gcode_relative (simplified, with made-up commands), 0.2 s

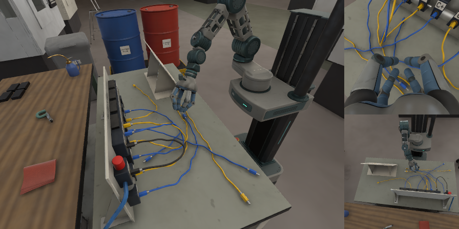R 498 17 108, 49 43 -76, 7 -88 -46, 27, tips 0 -23 158, 23 0 158, 0 23 158, -23 0 158. Base. Camera 693 653 632, -18 -74 -65, -96 28 -6

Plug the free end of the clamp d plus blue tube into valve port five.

G91 G1 X-4.2 Y0.3 Z-8.5 A-0.4 B0.3 C1.2 S26.7
